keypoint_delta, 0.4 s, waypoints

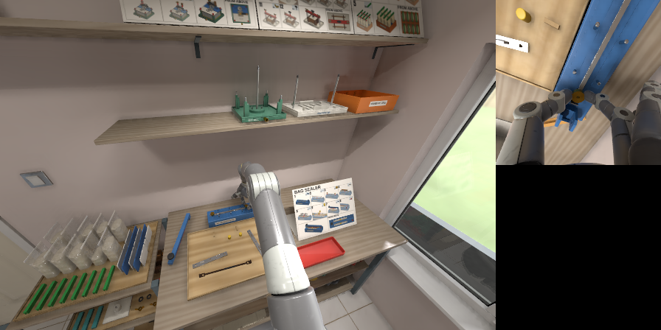R -9 799 780, 0 100 0, -63 -1 78, 18, tips 0 -23 175, 30 117 164, 0 19 177, -30 116 165. Base. Camera 886, 0 53 85, 100 0 0

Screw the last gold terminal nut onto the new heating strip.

R500500500472500508528500494t500513496i500492505m500480492r500487509 B500500500
